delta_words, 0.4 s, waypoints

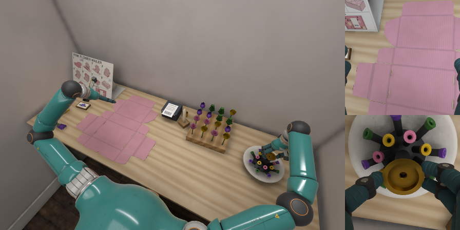R 495 763 361, -1 100 0, -99 0 16, 45, tips 0 -32 145, 12 30 146, -12 31 147. L -405 595 643, 5 77 64, 91 23 -35, 126, tips 0 75 145, 12 -74 147, -12 -74 147. Base. Camera 898, -1 76 64, 100 2 0

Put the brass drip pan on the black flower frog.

R down 9 tipright 1 close 15t500505498i500497499m500497499 L right 0 tipnear 1 B500500500
